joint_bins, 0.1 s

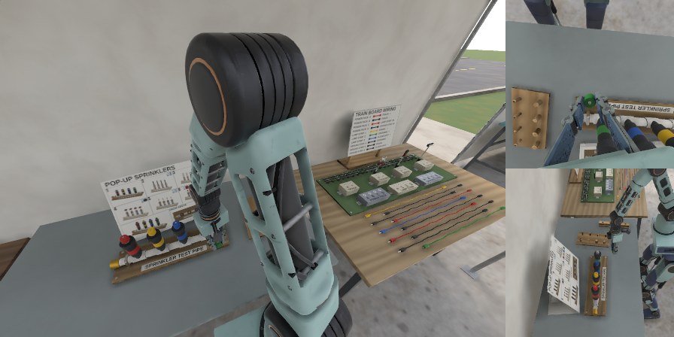R joints -20 19 0 133 0 27 0, 355 121 137, 1 0 -100, -34 94 0, 24. Torso joints 406. Base. Camera 0 106 754, 74 -27 -62, -34 -94 0

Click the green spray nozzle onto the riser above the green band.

127 127 128 115 128 142 129 28 128 128 128 128
